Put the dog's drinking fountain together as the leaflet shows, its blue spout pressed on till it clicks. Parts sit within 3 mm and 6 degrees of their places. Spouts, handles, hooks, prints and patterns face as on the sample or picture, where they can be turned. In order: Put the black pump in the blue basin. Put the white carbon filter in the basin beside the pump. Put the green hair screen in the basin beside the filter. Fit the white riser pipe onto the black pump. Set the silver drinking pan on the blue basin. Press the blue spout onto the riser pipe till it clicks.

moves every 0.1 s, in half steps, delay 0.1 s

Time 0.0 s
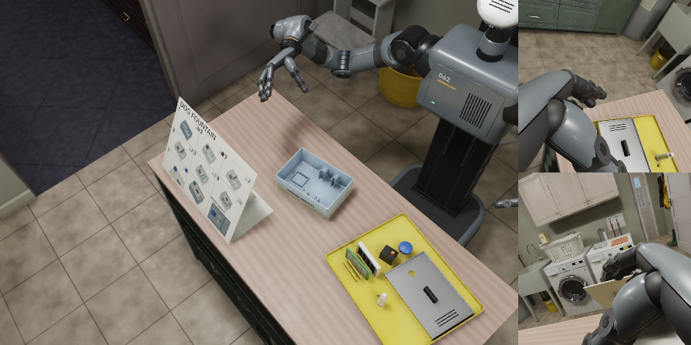C556 R501741479521546414409476466096t517487622i529606624m506607625r482607621e554796562 L630757372420557484460468586096t517513622i529394624m506393625r482393621e735765408

hold
R500496500 L500496500
R500484500e500486500 L500486500e500486500
R500470500e502470499 L500470500e501470502
R500458500e502458499 L500458500e500458500
R501450502e496452501 L500450500e499452496
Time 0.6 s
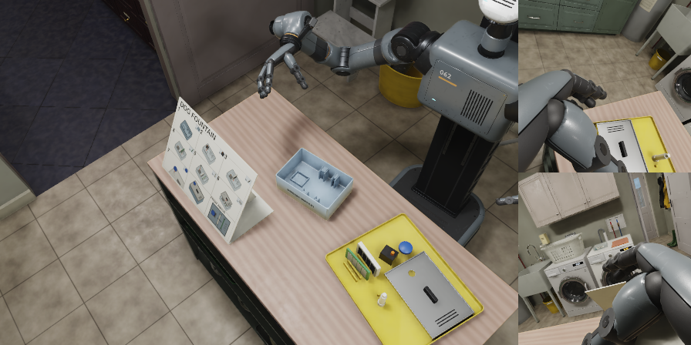C556 R501734478521546413409476466096t517487622i529606624m506607625r482607621e554790562 L629751372420557484460468586096t517513622i529394624m506393625r482393621e735759408

R500448500e494450502 L500446500e498450494
R500452500e496454501 L500452500e499454496
R500456500e498458501 L500456500e500458500
R500460500e500460500 L500460500e500462500
R500462500e502462499 L500462500e501462502
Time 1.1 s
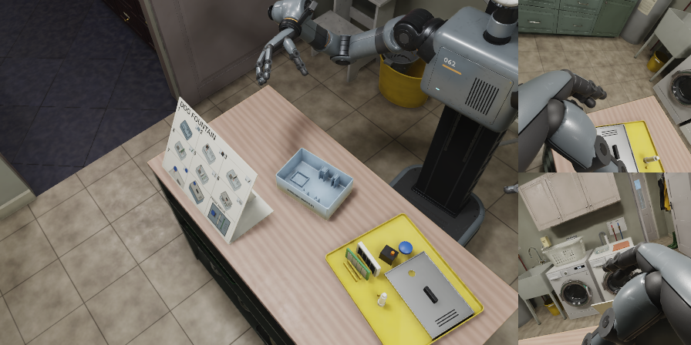C556 R501723479521546414409476466096t517487622i529606624m506607625r482607621e553780562 L629739372420557484460468586096t517513622i529394624m506393625r482393621e734749407

R500462500e502462499 L500462500e501460502
R500460500e502460499 L500462500e501460502
R500458500e500458500 L501458502e501458502
R500462500e502462499 L501462502e501462502
R500472500e508468500 L500472500e502468508
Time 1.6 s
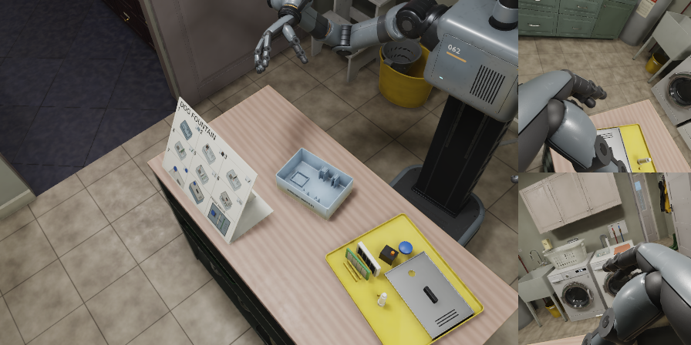C556 R500711479521546414409476466096t517487622i529606624m506607625r482607621e553766562 L630727373420557484460468586096t517513622i529394624m506393625r482393621e735736407

R500488500 Le502482506
hold
L500498500
hold
hold
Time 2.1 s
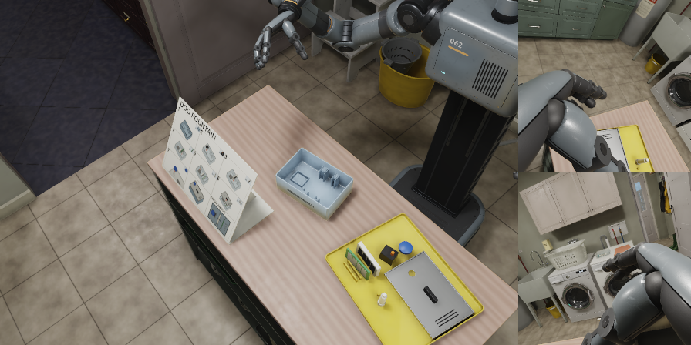C556 R500709478521546414409476466096t517487622i529606623m506607625r482607621e554765562 L629725372420557484460468586096t517513622i529394624m506393625r482393621e735733408

hold
B501500508
B503500524
R501500498 L501500498 B506500543
R502500493 L503502495 B508500557
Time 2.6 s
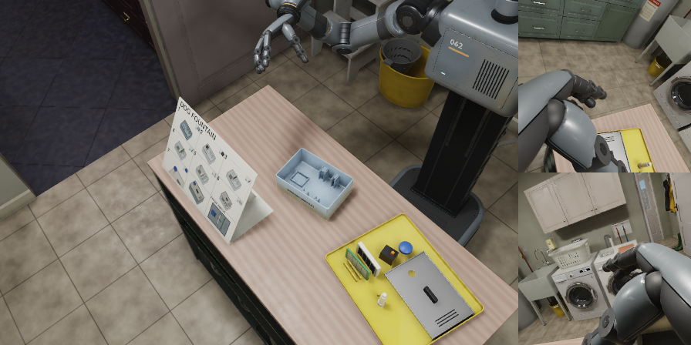C556 R501709469526546415411476460096t517487622i529606623m506607625r482607621e550765555 L636725371421557479455469584096t517513622i529394624m506393625r482393621e739733412

B508500562
R501498496 B507500558
L503498503 B506500547
B504500530
R497500505 L497498503 B502500512
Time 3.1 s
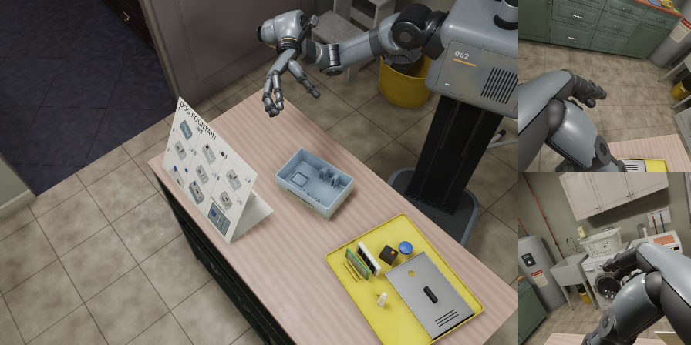C556 R508709438541546421420476445096t517487622i529606623m506607625r482607621e539764534 L659725368426557465440468574096t517513622i529394623m506393625r482393621e751734427

R498500507 L494500502
hold
hold
hold
hold
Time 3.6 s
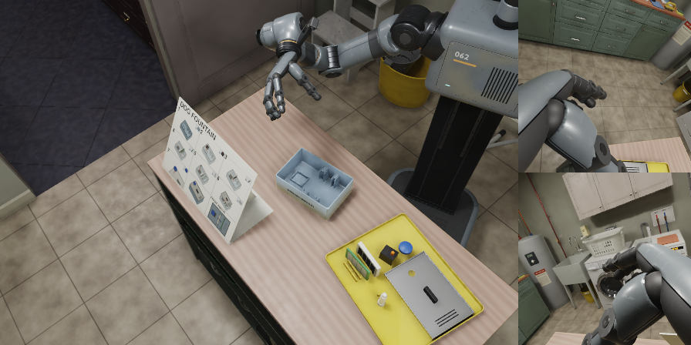C556 R508709438542546421421476444096t517487622i529606624m506607625r482607621e539764532 L659725368426557464440468573096t517513622i529394623m506393625r482393621e752733428

R499500498
hold
hold
hold
R503492497489494491500t500503501i500497501m500497500r500497500
R504482493475488480500t500508502i499492501m500491500r501491500
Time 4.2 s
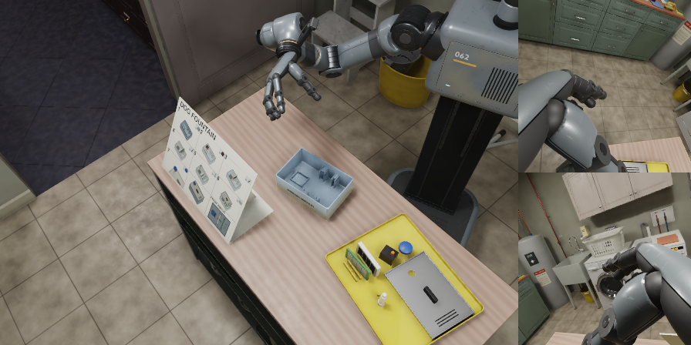C556 R508709438542546421421476444096t517487622i529606623m506607625r482607621e539764532 L659725368426557464440468573096t517513622i529394623m506393625r482393621e752733428

R499470490460480466500t500511501i499489501m500488500r501488500
R495460489449474455500t500511501i499488500m500488500r501489500
R483456491442474447500t500511500i499489500m500488500r501488500
R472454492436474440500t500511500i499489500m500488500r501488500
R458458492436476436500t500511500i499489500m500488500r501489500e543532387
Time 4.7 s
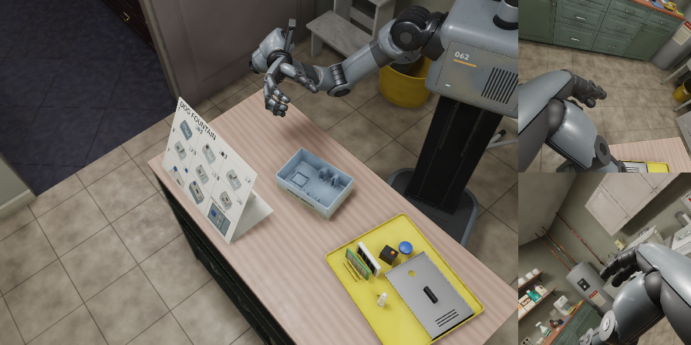C556 R506697436565488425425480437069t517503624i527588625m506589625r484589621e546776511 L659725368426557464440468573096t517513622i529394623m506393625r482393621e752733428

R444464488442478432500t500509500i500496500m500495500r500495500
R431474479446480427500t500503500i500496500m500496500r500496500
R422482472453484422500t500503500
R413490462463486419500e522496443
R409496455471488419500t500513498i499492499m500495499e503492474
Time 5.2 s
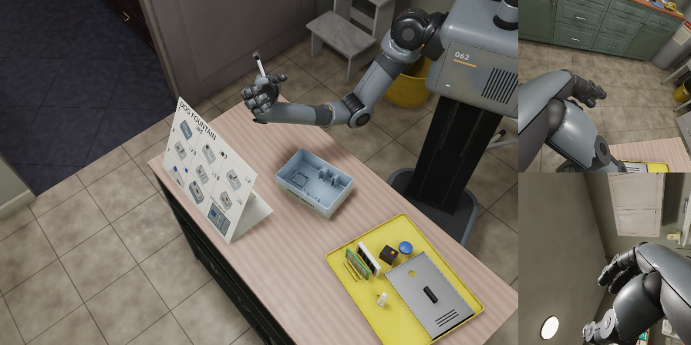C556 R490687433548423458428493431051t517513624i527580625m506580625r484580621e554778488 L659726368426557464440468573096t517513622i529394623m506393625r482393621e752733428

R408506451480492420500t500502500i500498500m500499500e491490486
R410510452487496422500t500498500i500502500m500501500e481486491
R422512457492500433500e469484507 L498500501
R435512466496504445500e453480531 L500500500
R446514475498508453500
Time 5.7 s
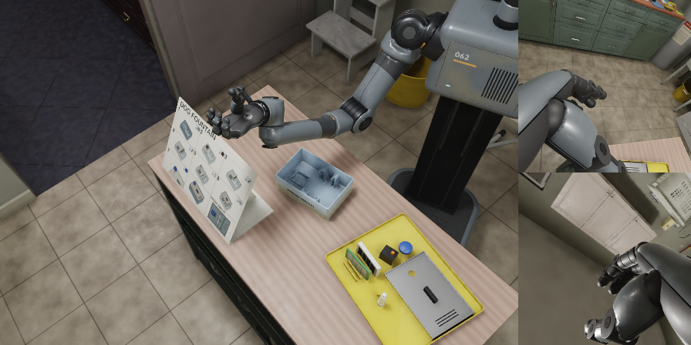C556 R464688420486404477441527424046t517516624i526578625m506579624r485579621e552775483 L659726368426557464440468573096t517513622i529394623m506393625r482393621e752733428

R451514484500512458500
R455516489501514462500
R455522489503516461500
R451532490505522456500e447444525
R448542489508530450500
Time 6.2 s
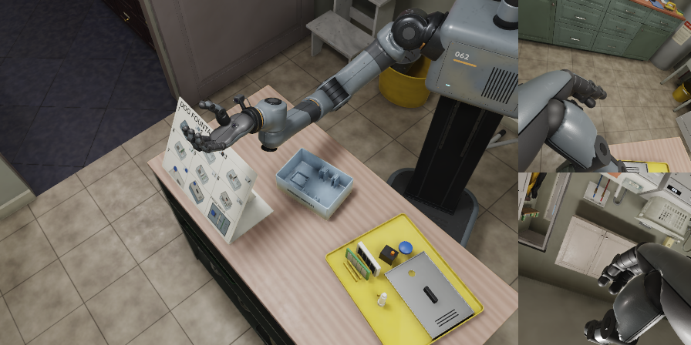C556 R450693415448417481449548429048t517515624i526579625m506579624r485579621e534764498 L659725368426557464440468573096t517513622i529394623m506393625r482393621e752733428

R446558489516540443500
R449572491525548438500
R463584488539548436500
R483588484549542435500
R503582482557532434500
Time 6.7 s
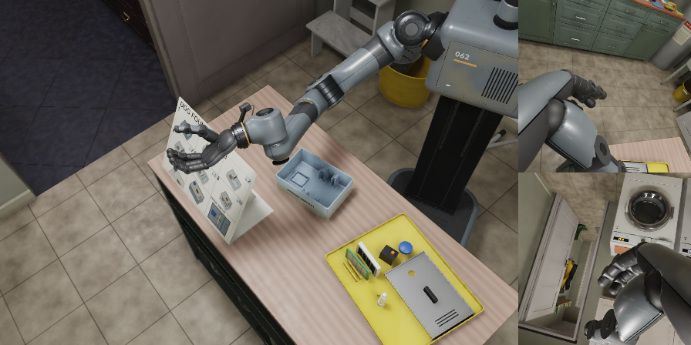C556 R434715412407463499465587466048t517515624i526579625m506579624r485579621e529748479 L659726368426557464440468573096t517513622i529394623m506393625r482393621e752733428

R523570480562522435500
R535550485557512441500
R539532490550506445500
R533516498536502460500
R524506503523502474500
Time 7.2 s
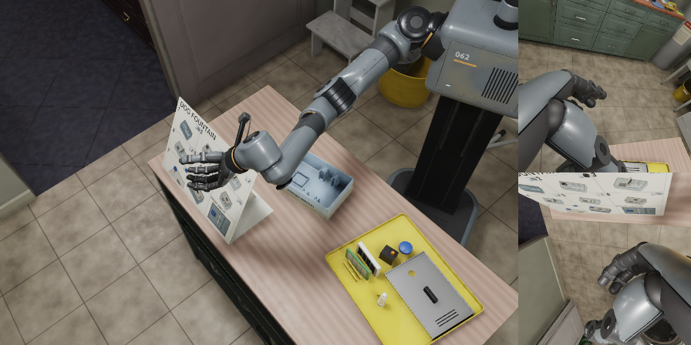C556 R440731408401510507511598516048t517515624i526579625m506579624r485579621e533732462 L659726368426557464440468573096t517513622i529394623m506393625r482393621e752733428

R512504505510502486500
hold
hold
R499498498500500500500
hold
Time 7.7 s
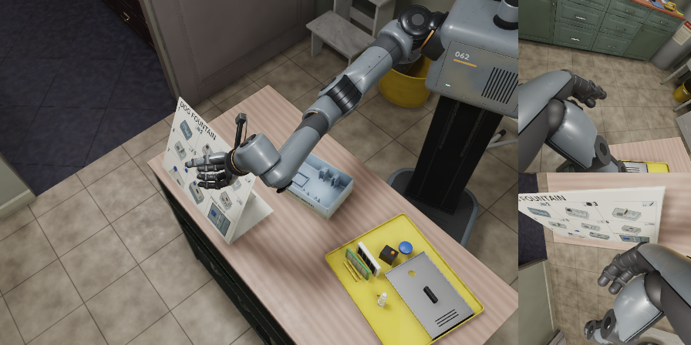C556 R443732409403521509523594526048t517515624i526579625m506579624r485579621e534727458 L659726368426557464440468573096t517513622i529394623m506393625r482393621e752733428

hold
hold
Rt500497501i500504501m500502501r500499500
Rt500488501i501511501m500509501r501486494
Rt500480500i502520500m500518501r503467477
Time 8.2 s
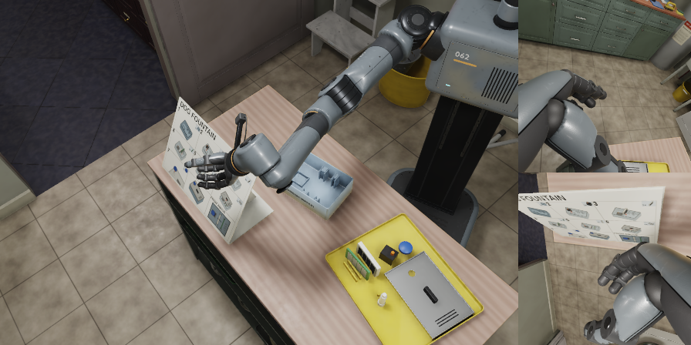C556 R443732409403521509523594526052t517513624i527582625m506581625r485578621e535727458 L659726368426557464440468573096t517513622i529394623m506393625r482393621e752733428

Rt500478498i502519499m500523500r502465458
Rt500484497m500518499r501478458
Ri501507498
hold
Rr500500495
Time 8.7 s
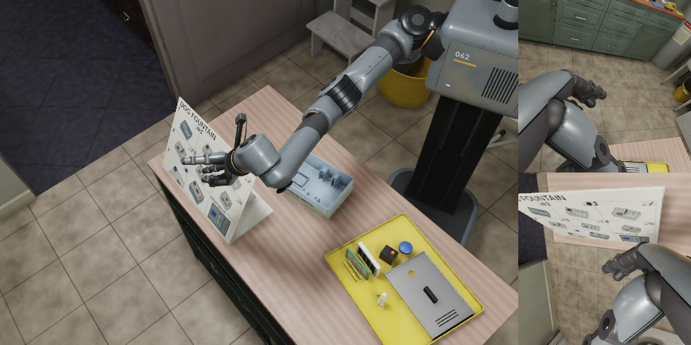C556 R443732409403521509523594526096t517488622i529604624m506606625r487539572e535727458 L659726368426557464440468573096t517513622i529394623m506393625r482393621e752733428

Rr500501496
R506504498501496498500t500511502i500496501m500496500
R518512490504490493500t500516502i499491501m500490500
R534524481504482486500t500516501i499490500m500489500
R553536473505470475500t500512500i499492499m500489500
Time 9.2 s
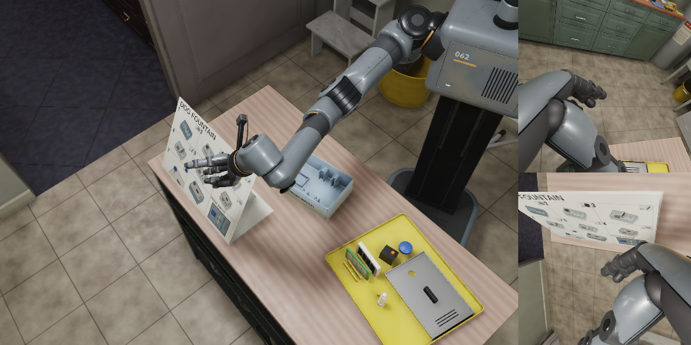C556 R446734407403525504525592529082t517500624i528596626m506599625r487540567e535729458 L659726368426557464440468573096t517513622i529394623m506393625r482393621e752733428

R565544466505460467500t500511500i499492499m500488500
R572548455502454464500t500509500i499490500m500488500e518542499
R576546447498452461500i499489500m500488500
R579544444497450461500t500509499i500499500m500499499r500500499
R582540446495452462500t500499500i500500499m500499500
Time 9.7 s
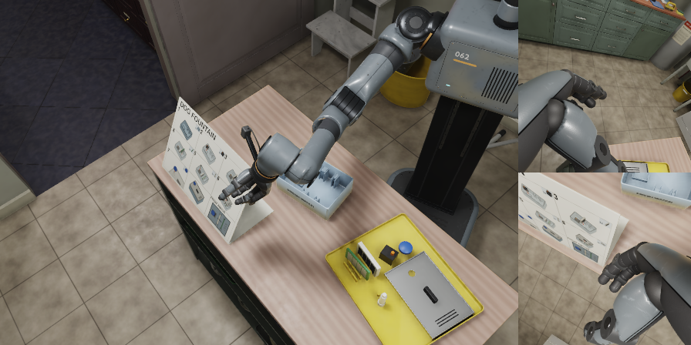C556 R465747394421553468538582544051t517514624i527581625m506581625r487540567e538740459 L659726368426557464440468573096t517513622i529394623m506393625r482393621e752733428

R587540450495454462500t500501500i500498500m500497500
R589536456495456464500t501511499i499490500m500490499r500500498e506516505
R591534462496458466500t500499500i500497500m500498500r500500501e487510519
R593534469498462465500m500501500r500500501e477504526
R597532476500464465500e475500527
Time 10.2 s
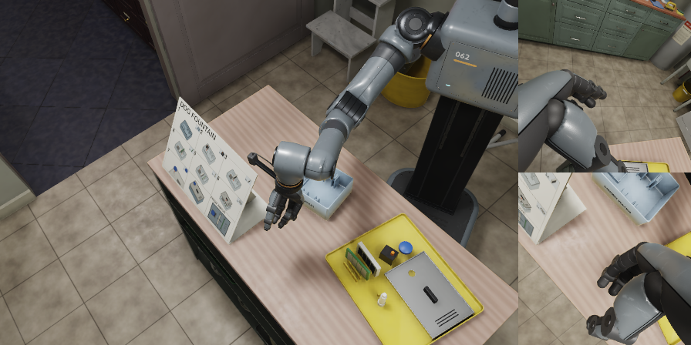C556 R494758380466572439542569559044t517517623i526578625m506578624r487540567e539745461 L659726368426557464440468573096t517513622i529394623m506393625r482393621e752733428

R600532484502466464500e477498526
R600532490503468461500e481498520
R603532496505472461500e488500516
R603534502507476462500e493504512
R604536506509478462500e491502513
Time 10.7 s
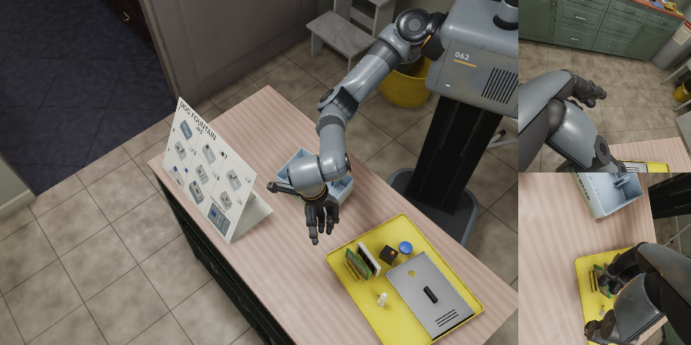C556 R521766378506578438544554572048t517515623i526579624m506579624r487540567e535745466 L659725368426557464440468573096t517513622i529394623m506393625r482393621e752733428

R602536511512482463500e486494515
R596540514516488464500e485488513
R593548516521496466500e490488507
R588560515527504473500e496492499
R577574512532514482500e505500490
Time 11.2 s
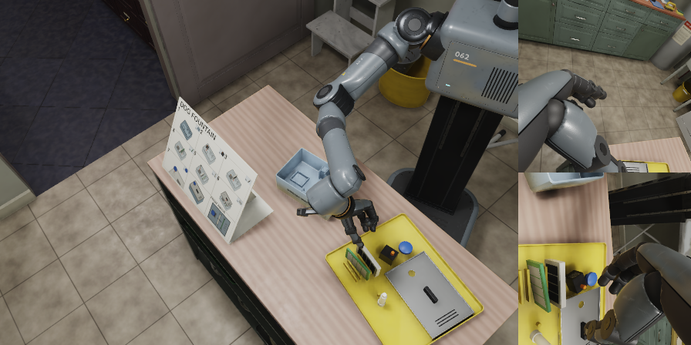C556 R549778382538579452548528583048t517515623i526579624m506579624r487540567e533744469 L659726368426557464440468573096t517513622i529394623m506393625r482393621e752733428

R566584509535520491500e518512484
R552582505534522500500e525520480
R539572505529522506500e524520482
R525552505521516506500
R514530504514510504500
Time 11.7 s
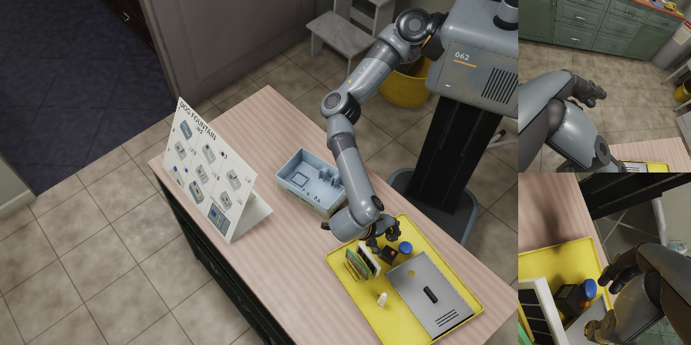C556 R565800384534590471564501577048t517515623i526579624m506579624r487540567e538748464 L659726368426557464440468573096t517513622i529394623m506393625r482393621e752733428

R505514503
hold
hold
R500500500
R504506501
R513518502499500502500
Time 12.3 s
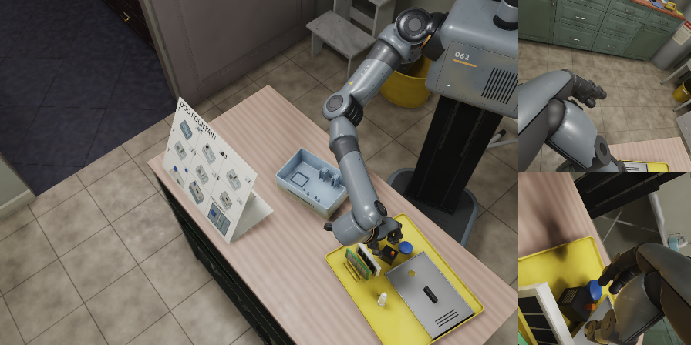C556 R566801385532591473565500576048t517515623i526579624m506579624r487540567e539748464 L659726368426557464440468573096t517513622i529394623m506393625r482393621e752733428

R517528501
R513530500499498502500
R506528500
R501528502
R498528501
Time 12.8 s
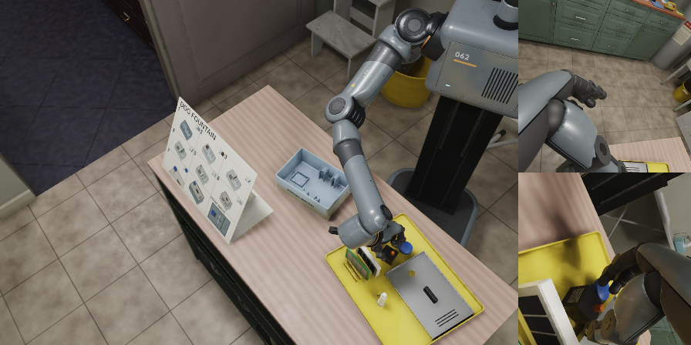C556 R569808385531591472565501576048t517515623i526579624m506579624r487540567e541751464 L659726368426557464440468573096t517513622i529394623m506393625r482393621e752733428

R500524500
R500518500
R500510500
R500504500
hold
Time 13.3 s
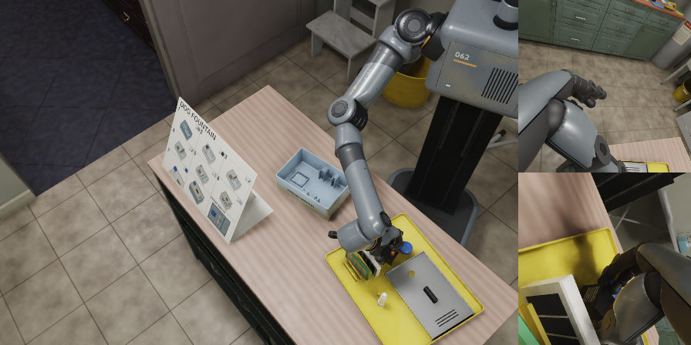C556 R569814385531591472565501576048t517515623i526579624m506579624r487540567e543753463 L659726368426557464440468573096t517513622i529394623m506393625r482393621e752733428

hold
Rt500505500i500496500m500496500
R500502500i500495500m500495500
R500502500501500498500t500505500m500495500
R501502502t500504500i500496500m500495500
Rt500504500i500495500m500495500
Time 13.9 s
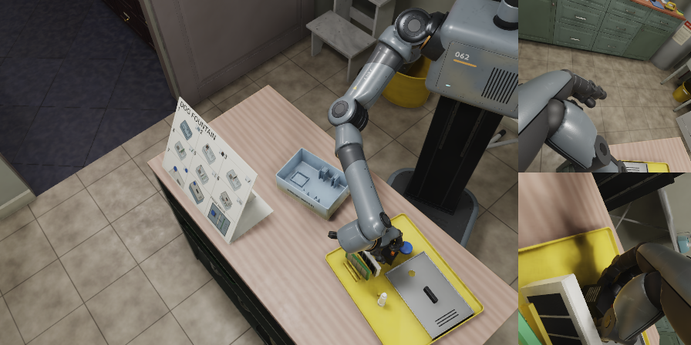C556 R569814385532591472565501576039t517519624i526575624m506574624r487540567e543753463 L659726368426557464440468573096t517513622i529394623m506393625r482393621e752733428

Rt500504500m500495500
R500500500t500504500i500496500m500495500
Rt500499500i500495500m500501500
Rt500504499i500498500m500498499
Rt501513497i500496499m500494498r500500497
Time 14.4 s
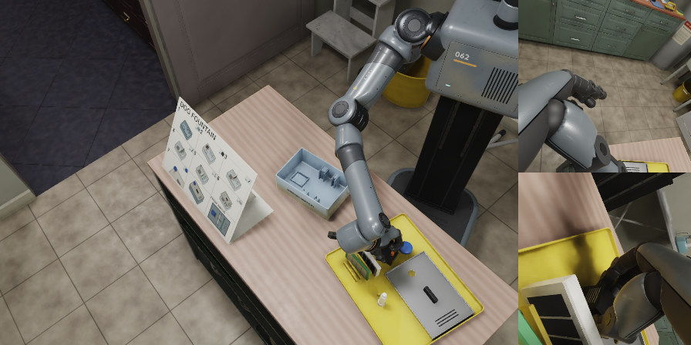C556 R569814385532591472565500576032t517521624i526569625m506570625r487540567e543753463 L659726368426557464440468573096t517513622i529394623m506393625r482393621e752733428

R500496500t502522495i499493498m500491497
R500480500t502521495i499491498m500491497r500500497
R500458500498502501500t502521495i499489498m500489497r500500497
R494434508498510501500i499489497r500500497
R487416519500520500500r500500497
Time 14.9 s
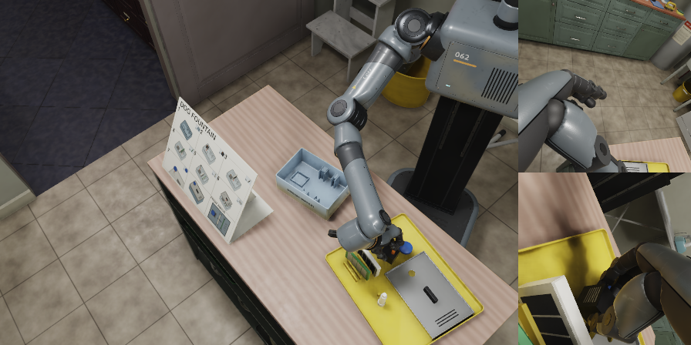C556 R569810385532591472565501576028t517524623i526569625m506569624r487540563e541752464 L659726368426557464440468573096t517513622i529394623m506393625r482393621e752733428

R475420533500538500500r500500497e444492571
R468436545500552500500
R462458553499560498500t502521494r500501497
R461476552499562498500
R465488548499560498500
